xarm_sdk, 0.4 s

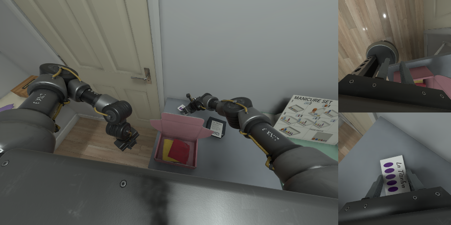R 672 -40 18, 33 37 -87, 75 -66 0, 61. L 294 246 145, 0 0 -100, 86 -50 0, 28. Base. Head 8 56. Camera 120 10 780, 55 8 -83, 14 -99 0
right.set_servo_cartesian([672.1, -40.3, 18.2, 179.9, -29.8, 48.8])
right.set_gripper_position(472)
left.set_servo_cartesian([294.4, 245.7, 144.8, 180.0, 0.1, 59.8])
left.set_gripper_position(220)
base.move(0.0, 0.0, 0.0)
head.move(8.1, 56.1)

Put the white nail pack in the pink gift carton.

right.set_servo_cartesian([671.4, -41.4, 19.0, 179.9, -29.8, 48.7])
right.set_gripper_position(411)
left.set_servo_cartesian([294.5, 245.6, 144.8, 180.0, 0.1, 59.8])
head.move(8.0, 56.1)
